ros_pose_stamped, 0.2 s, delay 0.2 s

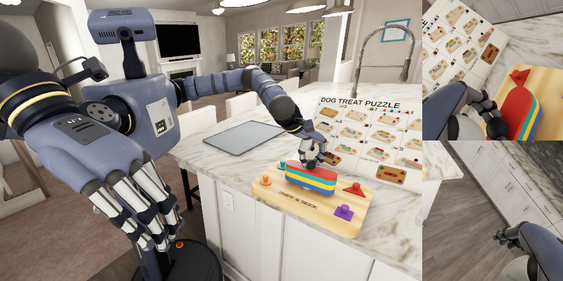R 366 -440 1233, 0 0 -100, 100 0 0, 96, tips 15 -12 123, 21 106 124, 4 106 125, -13 107 122, -28 104 102. L 618 57 1050, 0 1 -100, -85 -53 0, 25, tips 16 -27 124, 24 -66 125, 7 -67 125, -9 -40 60, -20 -39 55. Base. Camera 540 -584 1409, -35 85 -40, 94 34 -9
right_pose: {position: {x: 0.3660, y: -0.4399, z: 1.2328}, orientation: {x: -0.707, y: -0.707, z: -0.001, w: 0.001}}
right_gripper: {position: 0.0960}
right_thumb: {thumb_x: 0.0149, thumb_y: -0.0120, thumb_z: 0.1231}
right_index: {index_x: 0.0211, index_y: 0.1056, index_z: 0.1242}
right_middle: {middle_x: 0.0039, middle_y: 0.1063, middle_z: 0.1253}
right_ring: {ring_x: -0.0125, ring_y: 0.1067, ring_z: 0.1216}
right_little: {little_x: -0.0282, little_y: 0.1044, little_z: 0.1022}
left_pose: {position: {x: 0.6182, y: 0.0569, z: 1.0501}, orientation: {x: -0.873, y: 0.487, z: 0.002, w: 0.002}}
left_gripper: {position: 0.0252}
left_thumb: {thumb_x: 0.0161, thumb_y: -0.0266, thumb_z: 0.1242}
left_index: {index_x: 0.0237, index_y: -0.0665, index_z: 0.1252}
left_middle: {middle_x: 0.0065, middle_y: -0.0670, middle_z: 0.1251}
left_ring: {ring_x: -0.0094, ring_y: -0.0396, ring_z: 0.0602}
left_little: {little_x: -0.0204, little_y: -0.0391, little_z: 0.0547}
base: {forward: 0.0000, left: 0.0000, turn_left: 0.000}

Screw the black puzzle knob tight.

right_pose: {position: {x: 0.3662, y: -0.4397, z: 1.2328}, orientation: {x: -0.707, y: -0.707, z: 0.000, w: 0.000}}
left_pose: {position: {x: 0.6179, y: 0.0573, z: 1.0500}, orientation: {x: -0.607, y: 0.795, z: 0.000, w: -0.001}}
left_gripper: {position: 0.0102}
left_thumb: {thumb_x: 0.0152, thumb_y: -0.0423, thumb_z: 0.1203}
left_index: {index_x: 0.0227, index_y: -0.0590, index_z: 0.1233}
left_middle: {middle_x: 0.0056, middle_y: -0.0600, middle_z: 0.1221}
left_ring: {ring_x: -0.0104, ring_y: -0.0405, ring_z: 0.0568}
left_little: {little_x: -0.0208, little_y: -0.0402, little_z: 0.0515}
base: {forward: -0.0001, left: 0.0000, turn_left: 0.001}
